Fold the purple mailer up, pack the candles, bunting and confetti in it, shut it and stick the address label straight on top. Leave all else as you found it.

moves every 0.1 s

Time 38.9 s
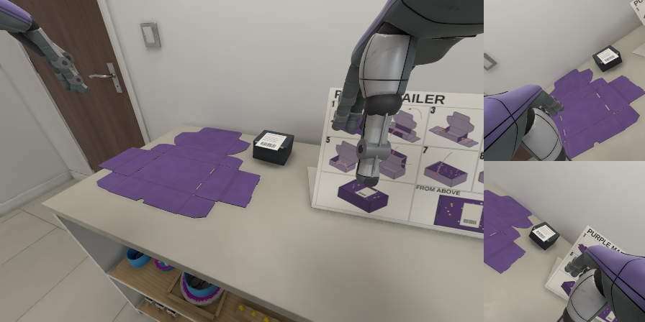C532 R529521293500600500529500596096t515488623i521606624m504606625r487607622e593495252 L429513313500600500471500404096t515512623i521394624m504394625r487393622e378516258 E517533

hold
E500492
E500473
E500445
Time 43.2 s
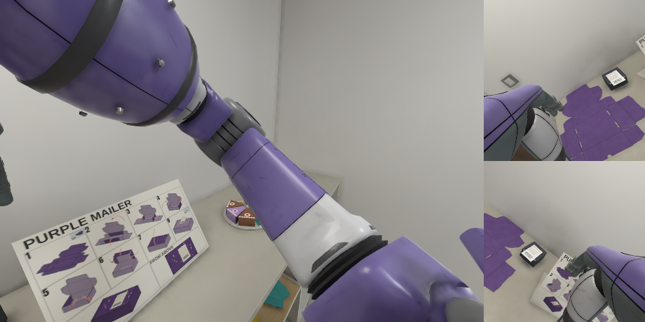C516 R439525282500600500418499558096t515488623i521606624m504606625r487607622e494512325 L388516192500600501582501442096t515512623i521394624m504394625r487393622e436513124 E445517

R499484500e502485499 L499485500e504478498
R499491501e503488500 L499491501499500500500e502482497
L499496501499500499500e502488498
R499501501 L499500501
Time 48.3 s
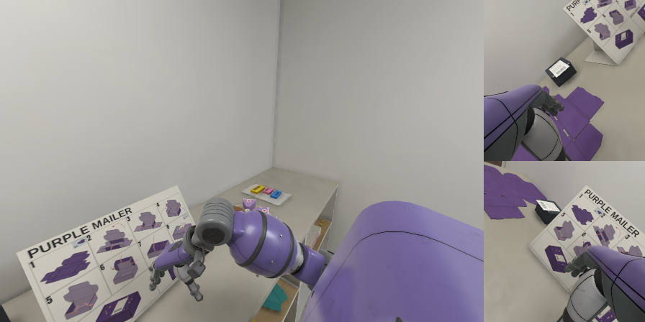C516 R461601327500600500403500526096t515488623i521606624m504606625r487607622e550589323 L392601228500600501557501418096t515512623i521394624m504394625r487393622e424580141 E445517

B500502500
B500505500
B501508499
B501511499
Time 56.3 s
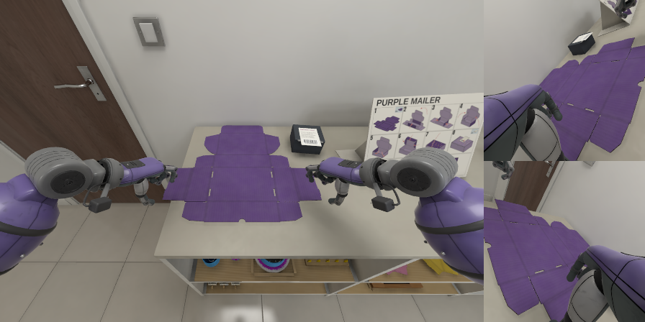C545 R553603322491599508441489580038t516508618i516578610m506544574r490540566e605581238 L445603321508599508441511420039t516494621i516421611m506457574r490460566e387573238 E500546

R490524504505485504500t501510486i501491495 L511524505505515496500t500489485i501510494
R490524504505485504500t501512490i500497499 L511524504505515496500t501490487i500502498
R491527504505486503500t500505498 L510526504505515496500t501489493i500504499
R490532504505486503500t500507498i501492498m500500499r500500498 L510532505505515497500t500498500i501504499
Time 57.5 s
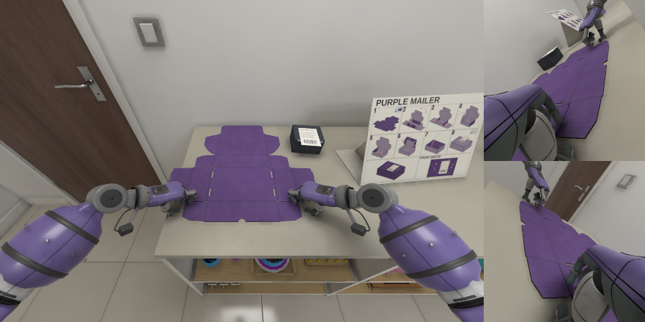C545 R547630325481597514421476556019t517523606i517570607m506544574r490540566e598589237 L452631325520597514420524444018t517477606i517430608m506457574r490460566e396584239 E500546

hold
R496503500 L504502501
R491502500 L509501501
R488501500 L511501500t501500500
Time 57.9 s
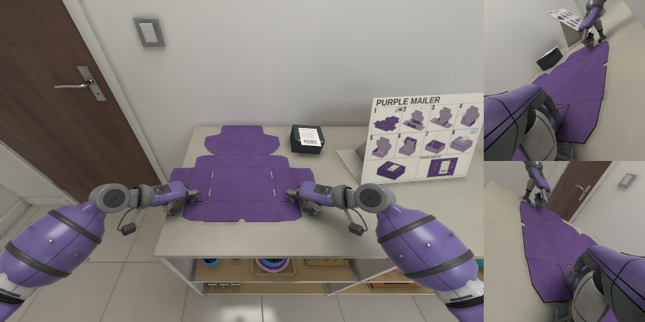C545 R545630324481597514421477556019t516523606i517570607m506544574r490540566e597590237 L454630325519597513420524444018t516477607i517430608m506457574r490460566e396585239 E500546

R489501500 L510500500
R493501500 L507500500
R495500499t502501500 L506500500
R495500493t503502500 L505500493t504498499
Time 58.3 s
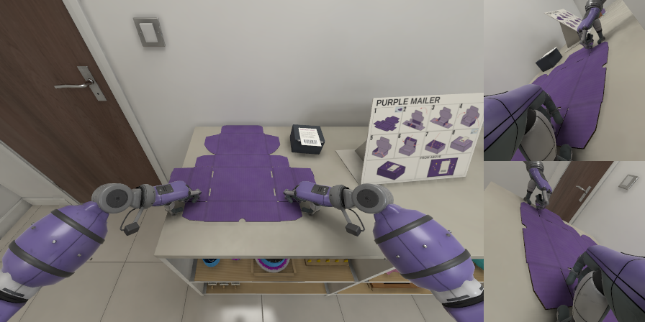C545 R544630324481597514420477556020t514522607i517570607m506544574r490540566e597590237 L456630325519597514420524445020t514478607i517430608m506457574r490460566e397585240 E500546

R495500484t504502500 L505500483
R496501477t506503500e503500480 L504500477t505497499
R496501475e503500478 L504500475t506497499
R496499482t507504499 L504498483t506496499
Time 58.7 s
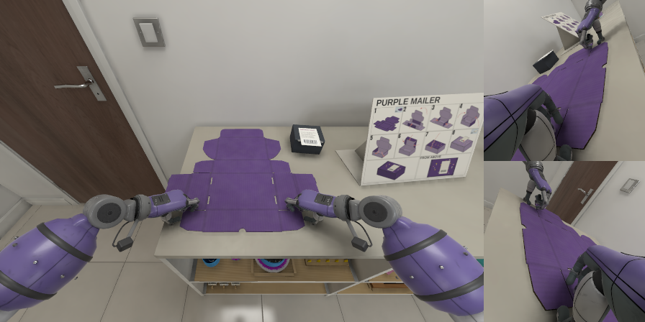C545 R543630316481597514420476556021t514521607i517570607m506544574r490540566e599589230 L456630316519597514420524445021t514479607i517430608m506457574r490460566e394583233 E500546

R496497491t507504499 L504495492t507495498
R496493498t507505498 L504492498
R495490500 L505490499t506494497
R492486499t506507497 L508487499t506493497
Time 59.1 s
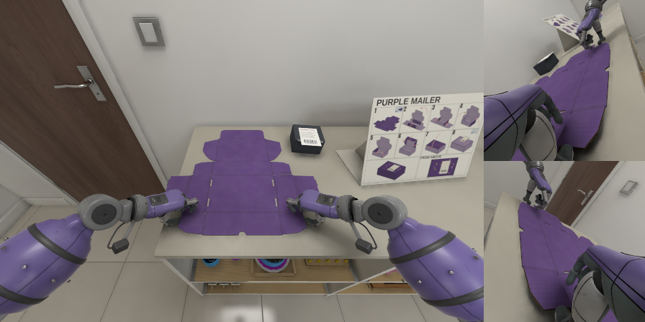C545 R543627315481597514420476556022t516520607i517570607m506544574r490540566e600588228 L456627315519597514420524445021t516479607i517430608m506457574r490460566e392582232 E500546

R489484499 L510484499
R486482499t506508497 L514482499t506493498
R483483499t506508498 L517483499t506493498
R479485499t506508498 L520484500
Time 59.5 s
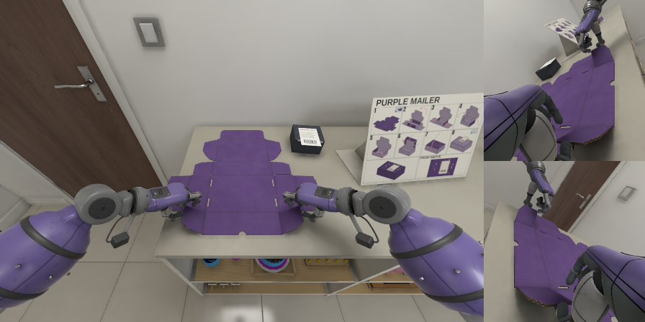C545 R539618315481597514420476556018t518524604i517570607m506544574r490540566e600588231 L461618315520597514420524445017t518476604i517430608m506457574r490460566e392581234 E500546

R477487499t505506500 L522487500
R487489500 L513488500t503497502
R502490500t502501503 L498489499t501499503
R518502500t500498503 L508496500t499502503
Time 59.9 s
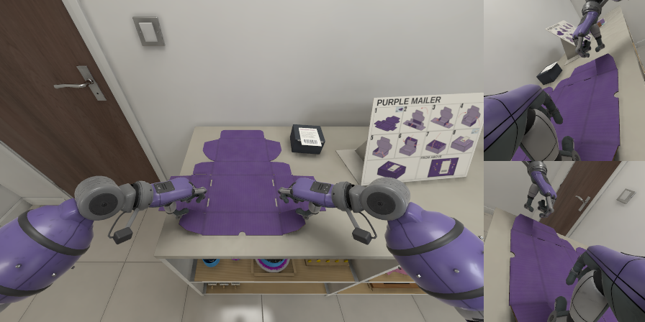C545 R536613314480597514421476556013t522529605i517570607m506544574r490540566e600588233 L464613315520597514420524444013t521472605i517430608m506457574r490460566e393581236 E500546

R529520499t496495502 L533508499t496504502
R524531500t496495501 L545522500t496504501
R511530501t496496500e494506492 L540533501t497503500e534528503
R497522500 L527533500e527521498
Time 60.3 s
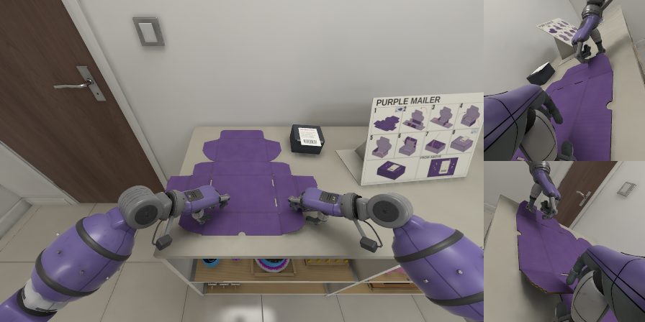C545 R544626314480597514421476556018t518524606i517570607m506544574r490540566e601587228 L481624314520597513420524444017t517476606i517430608m506457574r490460566e404592239 E500546

R488511500 L512525499e514511496
R484500501 L504516500
R482492502 L501510500
R481484502 L500506500
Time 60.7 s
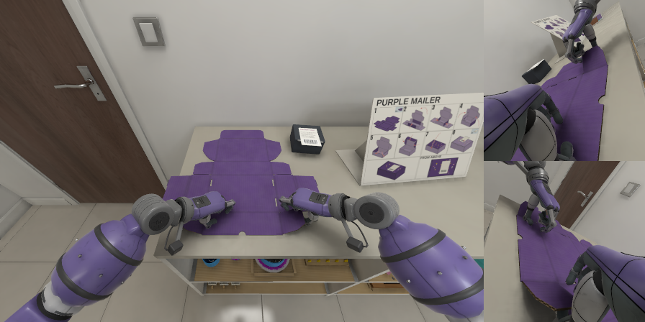C545 R537625315480597514421476556019t517523606i517570607m506544574r490540566e598590230 L483630315520597514421524444018t517476606i517430608m506457574r490460566e408595238 E500546

R479480501
R475482501
R471486501
R467494500 Lt500501501
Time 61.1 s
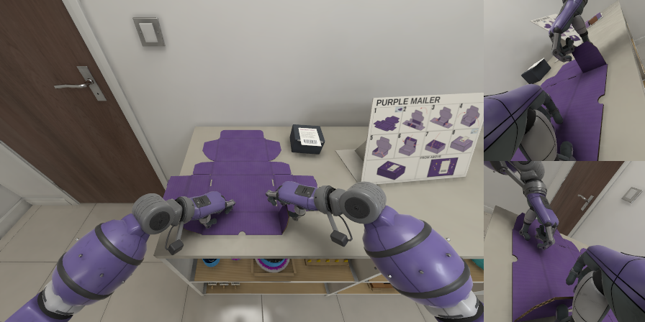C545 R525618315481597514421476556022t515521608i517570607m506545575r490540566e593593235 L483630315519597513420523444018t517476606i517430608m506457574r490460566e408595239 E500546

R466501500
R469510501500504501500t504504498
R474516502500510501500 L499504499
R482518501500512500500 L494494499
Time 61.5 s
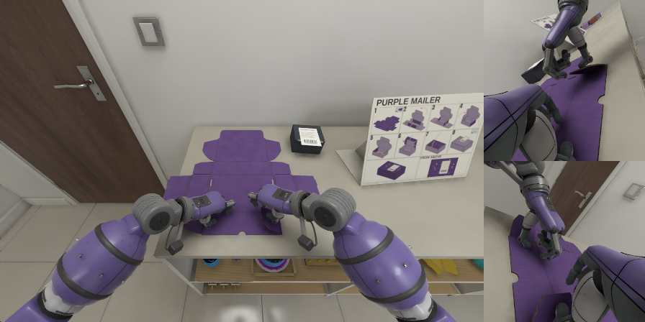C545 R513622316481597516426476563019t517523606i517571607m506544574r490540566e583599236 L483630314519597513420523444018t517476606i517430608m506457574r490460566e408595238 E500546

R488518501500512500500 L487481499
R493515500500510500500 L475471500
R496511500500506500500 L462471500
R498506500500503500500 L454481500
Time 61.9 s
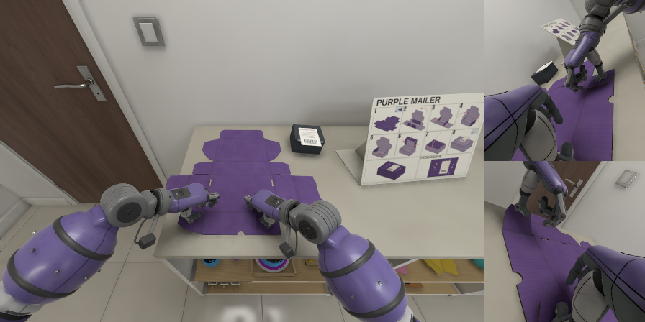C545 R510628316483597518435476572018t517524606i517571607m506544574r490540566e575603231 L470618314520597514420524444019t517477607i517430608m506457574r490460566e399587238 E500546

L451493501
R500503500t500500501 L460509501e483483486
L474523500
L493525500
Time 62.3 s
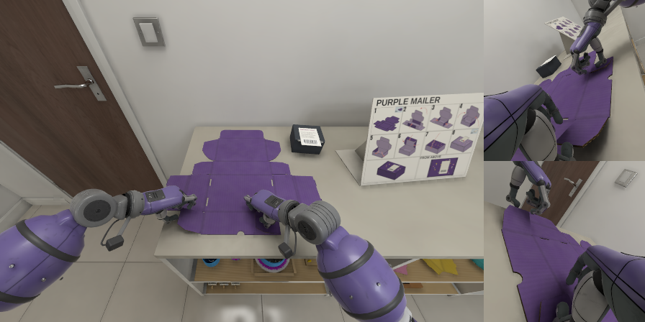C545 R510628316483597518435476572018t517524605i517571607m506544574r490540566e575604231 L455624314520597514421524444019t517477607i517430608m506457574r490460566e390580232 E500546

L509519501
Rt501499502 L516507502
L518494502t500499499
Rt501498502 L519485502
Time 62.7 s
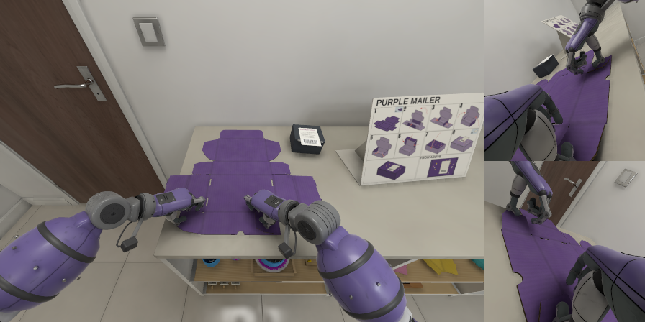C545 R510628316483597518435476572018t517524606i517571607m506544574r490540566e575604231 L462625315520597514420524444018t517477607i517430608m506457574r490460566e394583233 E500546

Rt500498502 L521480502
L525481500
Rt500498502 L529486500
L533493500
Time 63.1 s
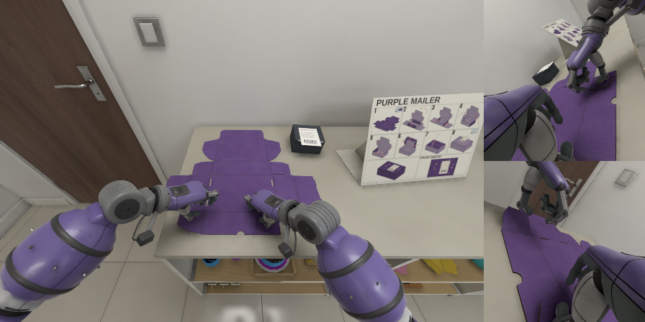C545 R510628316483597518435476572018t517524606i517571607m506544574r490540566e575604231 L474618315520597514421524444018t517476606i517430608m506457574r490460566e399587238 E500546

Rt500497502 L533502500
L529510501500496500500
L524515502500491500500
L519518501500488500500
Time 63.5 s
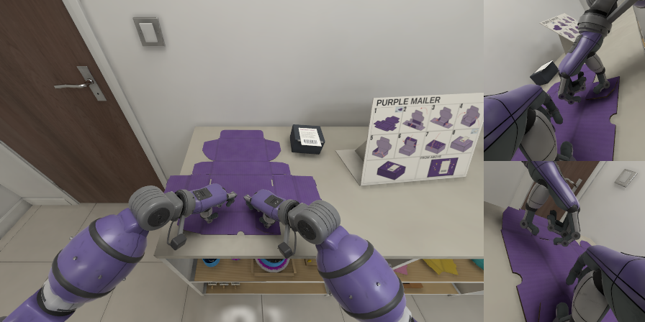C545 R510628316483597518435476572019t517524606i517571607m506544574r490540566e575604231 L485621316519597515424524439018t517476606i517430608m506457574r490460566e409595240 E500546

L512518500500488500500
L506514501501490500500
Rt500497502 L503510501501493500500
L502506500
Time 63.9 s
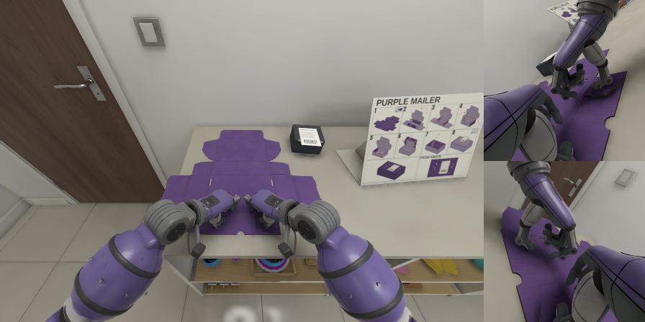C545 R510628316483597518435476572019t517524606i517571607m506544574r490540566e574604231 L489628316516597518435524428018t517476606i517430608m506457574r490460566e418600235 E500546

R501503500
R501492499500498500500e501499501 L499489499500502500500
R502476497500495500500e506497509 L498473498500505500500
R510462497501491500500 L490462498500508500500
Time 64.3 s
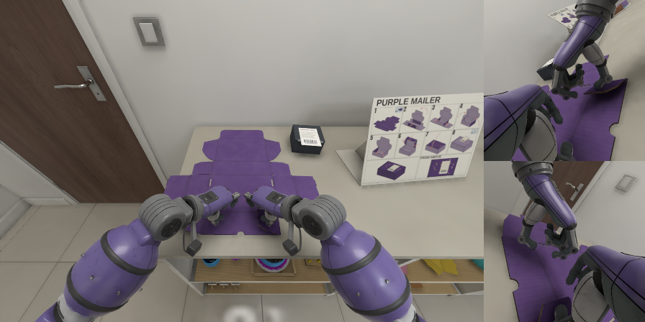C545 R511623315483597517433476570021t517521608i517571607m506544574r490540566e576603232 L488623315517597518432524431018t517476606i517430608m506457574r490460566e416599237 E500546

R522458499501489500500t500501499 L479458499500511500500
R530464511500490500500 L471464510500511500500e470475520
R532476526499492500500t500502498 L468476526499508500500
R531486538499495500500 L469487538499505500500
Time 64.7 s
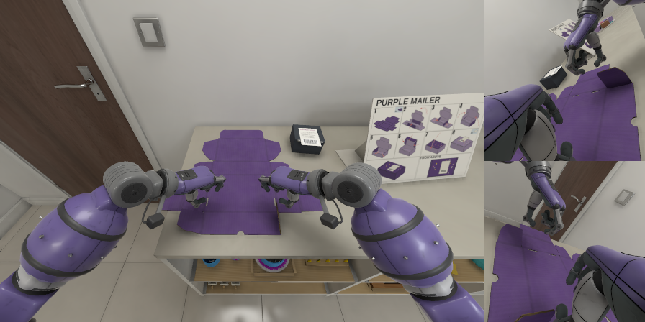C545 R522608320481597515423476560020t517522607i517571607m506544574r490540566e588595243 L477608320519597515423524441018t517476606i517430608m506457574r490460566e404590246 E500546

R529491544500496500500 L471492544500504500500
R519496532 L482496531
R508498513 L492498513
R501500501 L499500502
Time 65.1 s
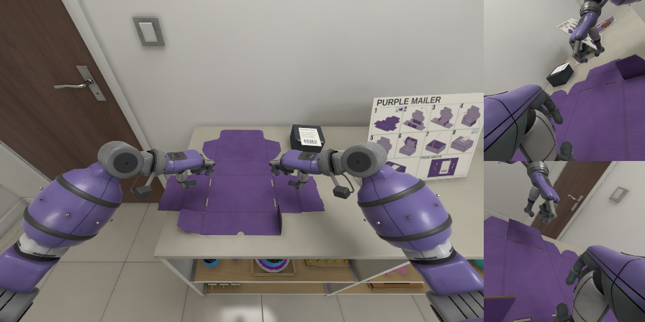C545 R530606333480597514421476557019t517523606i517571607m506544574r490540566e590590252 L469606333520597514421524444018t517476606i517430608m506457574r490460566e403585254 E500546

hold
hold
hold
hold
R499501500 L500501500
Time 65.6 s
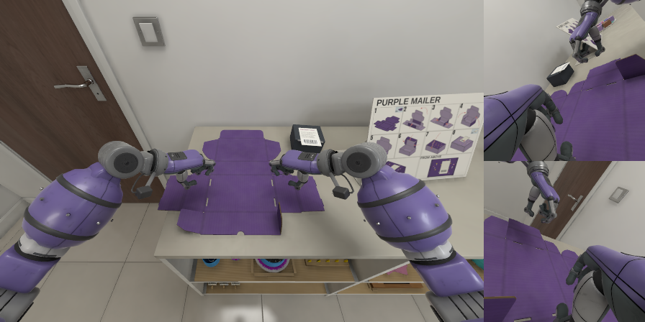C545 R530606333480597514421476557019t517523606i517571607m506544574r490540566e590590252 L469606333520597514421524444018t517476606i517430608m506457574r490460566e403585254 E500546

hold
L500501500
hold
hold
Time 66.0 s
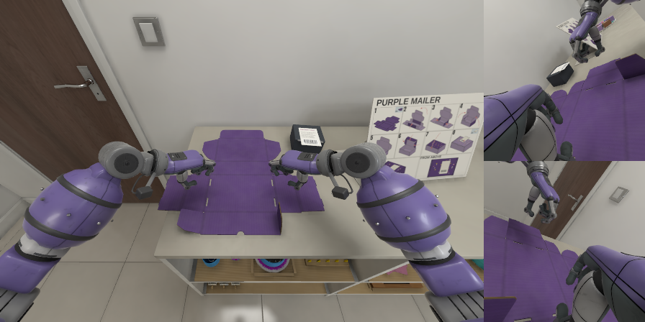C545 R530606333481597514421476557019t517523606i517571607m506544574r490540566e590590252 L469606333520597514421524444018t517476606i517430608m506457574r490460566e403585254 E500546

R510503520500499500500 L490503520500501500500
R521508540e491493525 L480508540
R523515548 L477515547
R521520546 L478520546
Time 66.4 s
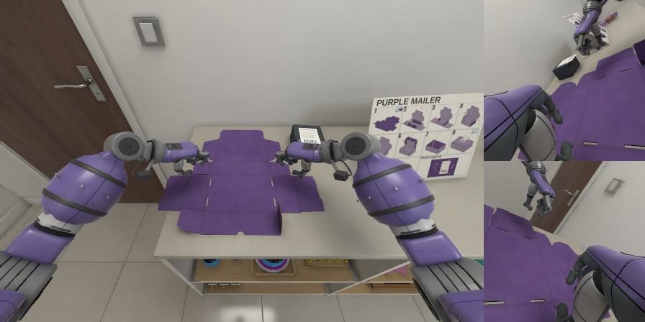C545 R537610347480597514421476556019t517523606i517571607m506544574r490540566e586588260 L462610347520597514420524444018t517476606i517430608m506457574r490460566e407583261 E500546

R520522544 L479522544500500500500
R520523542 L481523542
R517529535 L484529536
R512534526 L488533526
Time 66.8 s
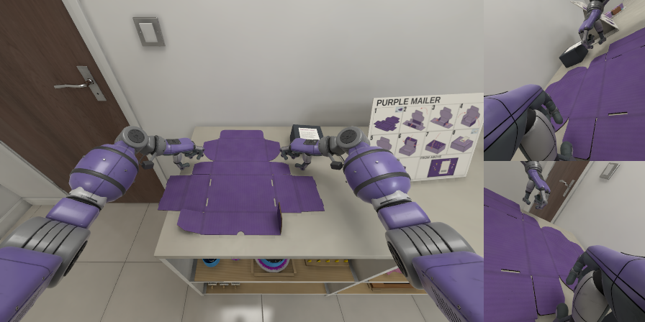C545 R546623366480597513421476556019t517523606i517571607m506544574r490540566e579582274 L453622366521597513420524445018t517476606i517430608m506457574r490460566e416580275 E500546

R506532513 L493532513
R502524503 L498524504
R500513500 L500514500
hold
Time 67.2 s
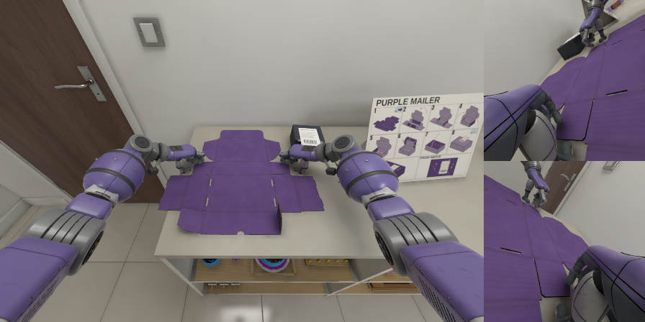C545 R547630368480597514421476556019t517523606i517571607m506544574r490540566e575581278 L453631368520597514420525445018t517476606i517430608m506457574r490460566e422579279 E500546

R500504500
Lt500501501
R500500499 L500499500
R500481500t500501501 L500483500
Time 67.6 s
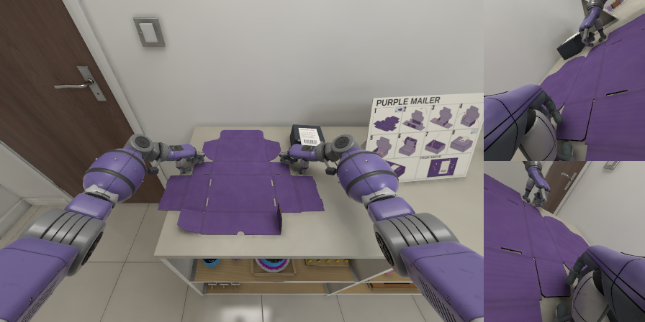C545 R547630368481597514421477556019t517523606i517570607m506544574r490540566e575581278 L453630368520597513420524444019t517477607i517430608m506457574r490460566e422579279 E500546

R501459500 L499464500
R501446500 L499453499
R499450497 L500454498
R491458488 L501456494
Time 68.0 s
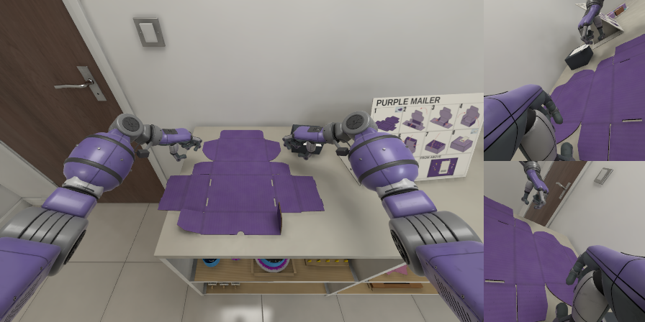C545 R546608367481597515421476556019t517524607i517570607m506544574r490540566e580578277 L452610368520597514421524444019t517477607i517430608m506457574r490460566e416576278 E500546

R483469477 L500462486
R476483466 L499477472
R472494459 L499491459
R470500457 L500499454
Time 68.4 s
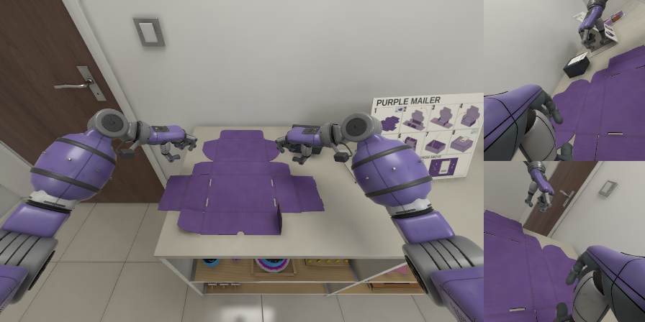C545 R535601351481597515421476556019t517524607i517570607m506544574r490540566e585584268 L452601354519597514421524444019t517477607i517430608m506457574r490460566e407578269 E500546

R470500458 L500500455
R470501458 L500501455
R470501457 L500501454
R471500458 L500501454
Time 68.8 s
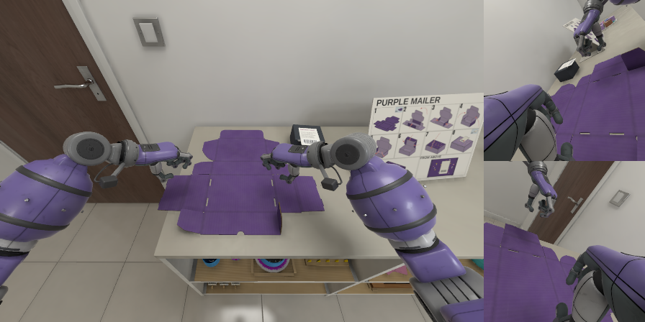C545 R522602332481597515421476556019t517524607i517570607m506544574r490540566e586590257 L452601333519597514421524444019t517477607i517430608m506457574r490460566e397580252 E500546

R470501457 L500502454
R471506459 L500507458
R475514464 L500515463
R484530478 L500529477
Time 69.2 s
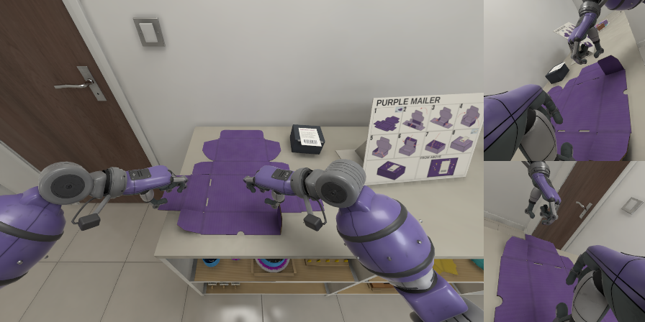C545 R510606316480597514421476556019t517524607i517571607m506544574r490540566e584596248 L452606316520597514420524444019t517477607i517430608m506457574r490460566e389578235 E500546

R494544492 L500540492
R499549499 L500542499
R500545500 L500537500500501500500
R500536500e495505487 L500529500
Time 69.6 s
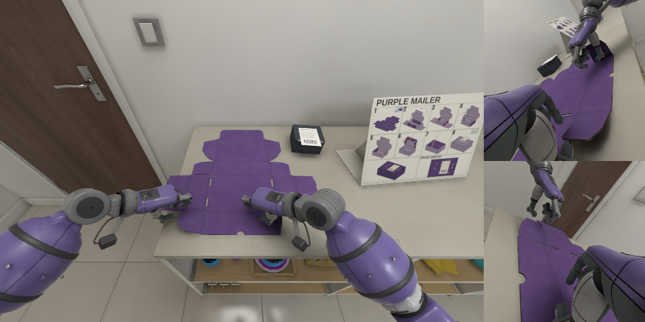C545 R510624315480597514421476556019t517524607i517571607m506544574r490540566e583599239 L452622315520597514420524445019t517477607i517430608m506457574r490460566e393583230 E500546

R500525500e495504491 L500520500
R500514500 L500512500
hold
Rt500499500
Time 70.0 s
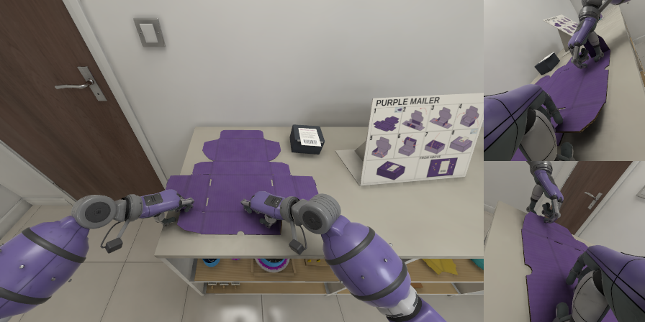C545 R510630315481597514421477556018t517524606i517570607m506544574r490540566e581600237 L452628315520597514420525445019t517477607i517430608m506457574r490460566e395585230 E500546

Rt500499500
hold
hold
L500499501
L500499502
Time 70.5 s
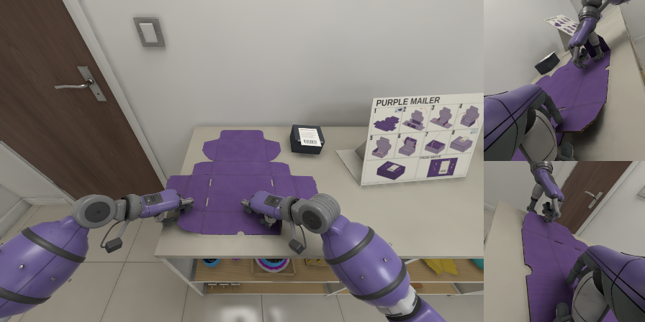C545 R510630315482597514421477556019t517524606i517570607m506544574r490540566e581600238 L452627315520597514420524445019t517477607i517430608m506457574r490460566e395584230 E500546

hold
L500500501
hold
Rt500499501
L505500501
L515501500
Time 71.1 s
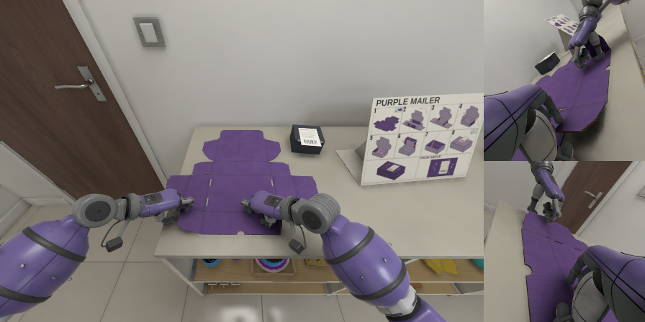C545 R510630315482597514421477556019t517524606i517570607m506544574r490540566e581600238 L452627316520597514420524445019t517477607i517430608m506457574r490460566e395585230 E500546

L521498501
L520492503
L520486503
L521481501
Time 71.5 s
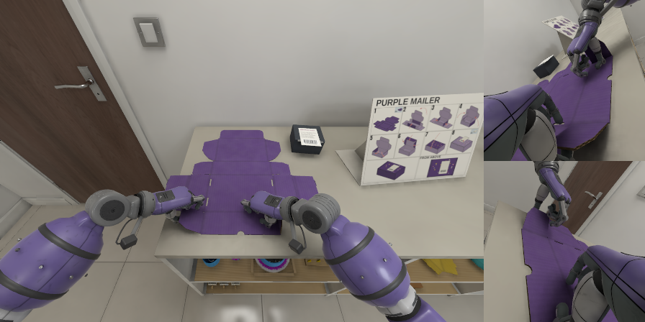C545 R510630315482597514421477556019t517524606i517570607m506544574r490540566e581600238 L462624316520597514420524445019t517477607i517430608m506457574r490460566e398588233 E500546

L524481501t500499499
Rt501498501 L528485501
L532492500
L534499500
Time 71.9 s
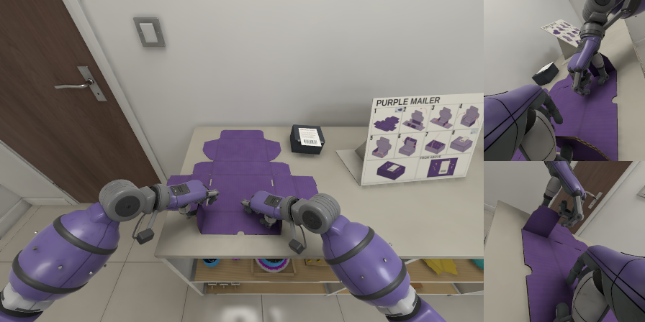C545 R510630315482597514421477556019t517523606i517570607m506544574r490540566e581600238 L474618316520597514420524445022t514479608i517430608m506456575r490460566e403591238 E500546

L532508501500497500500t503496498
L527515502500491500500t502498499
L520518501500488500500
L514518501500487500500
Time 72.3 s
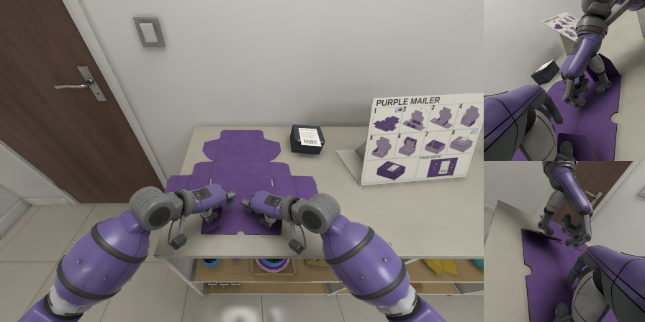C545 R510630315482597514421477556019t517523606i517570607m506544574r490540566e581600238 L485623316518597516426524437017t517476606i517430608m506457574r490460566e414598238 E500546

L508516501500489500500
L504512501500493500500t501500500
L502508501500496500500t501501500
hold
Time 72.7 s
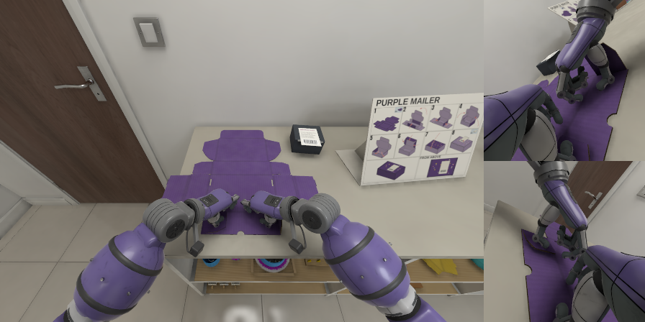C545 R510630315481597514421477556019t517523606i517570607m506544574r490540566e581600238 L488628317516597518434524428017t518476605i517430608m506457574r490460566e420602233 E500546

R501495499 L500493499500501500500t500501501
R501474499 L500478498500505500500
R500455501t500500501 L493464498501508500500
R500450500t500501499 L481459498500510500500e474484516
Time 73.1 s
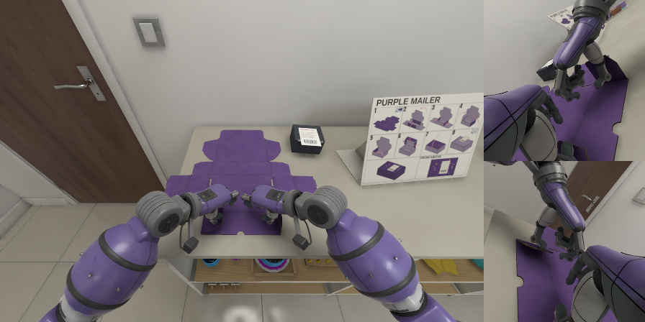C545 R510619315481597514421476556020t517522607i517570607m506544574r490540566e582599240 L486619316517597517430524433018t518476606i517430608m506457574r490460566e416600237 E500546

R503454506 L473466507499510500500t499500500
R510466516 L470482522500508500500
R518483526t499500500 L470496535500505500500
R524501535 L473505543
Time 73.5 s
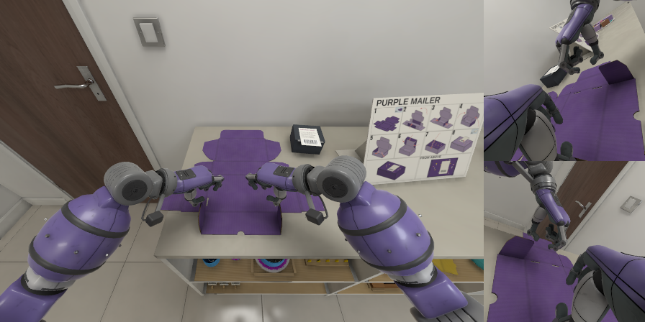C545 R514604321481597514421476556019t517523606i517570607m506544574r490540566e585594250 L474610324519597515422524442018t517476606i517430608m506457574r490460566e407592246 E500546

R526511539 L477509545500501500500
R527514539e500494514 L478511545500501500500
R527515539 L477511545500501500500
R526514539 L477511545500501500500
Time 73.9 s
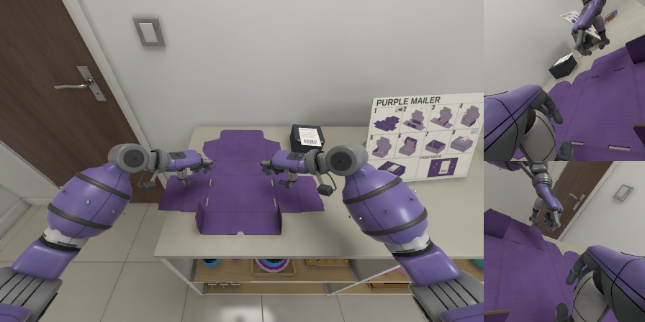C545 R526610339480597514421476556019t517523606i517570607m506544574r490540566e586591257 L464614344520597514421524443018t517476606i517430608m506457574r490460566e409587259 E500546

R527514539 L478511545
R527514539 L478511545501501500500
R527514540 L479516541
R526515539 L483524531500500501500
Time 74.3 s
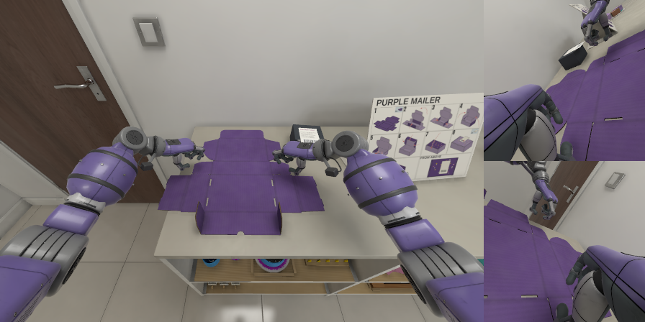C545 R538616356480597514421476556019t517523606i517570607m506544574r490540566e583586268 L454620364521597514420525445018t517476606i517430608m506457574r490460566e417581274 E500546

R523519534 L490529519500500501500
R518527526 L496527508
R511530515 L499520501
R505526505
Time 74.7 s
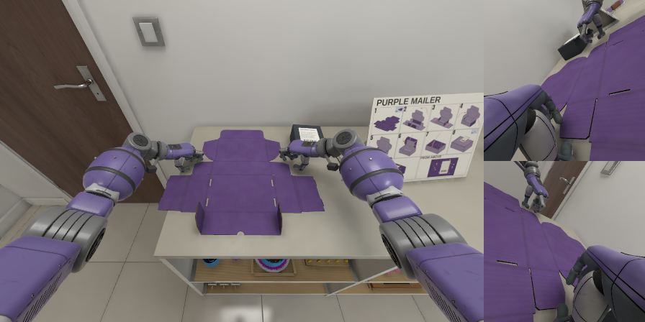C545 R545626368480597514421476556019t517523606i517570607m506544574r490540566e576580277 L452630369520597514420525445018t517476606i517430608m506457574r490460566e423579279 E500546

R501518501
R500509499 L499502499
hold
Lt501501500
